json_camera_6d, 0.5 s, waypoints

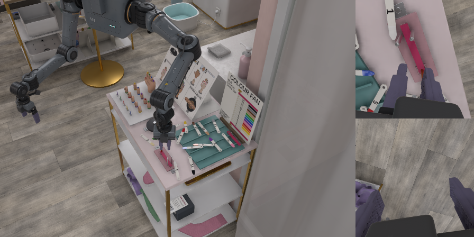R -836 -7 1971, 0 70 71, -86 -36 36, 94. L -58 128 1589, 0 70 71, -100 -3 3, 23. Base. Camera 2097, 0 -70 -71
{"right": {"position": [-0.836, -0.007, 1.971], "rotation": [-0.506, 0.616, -0.604, -0.863, -0.359, 0.357], "gripper": 0.094}, "left": {"position": [-0.058, 0.128, 1.589], "rotation": [-0.038, 0.713, -0.700, -0.999, -0.028, 0.026], "gripper": 0.023}, "base": [0.000, 0.000, 0.000]}

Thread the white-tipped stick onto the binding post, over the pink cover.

{"right": {"position": [-0.836, -0.007, 1.971], "rotation": [-0.506, 0.616, -0.603, -0.862, -0.359, 0.356], "gripper": 0.094}, "left": {"position": [-0.043, 0.144, 1.571], "rotation": [-0.744, 0.476, -0.469, -0.668, -0.540, 0.512], "gripper": 0.023}, "base": [0.000, 0.000, 0.000]}
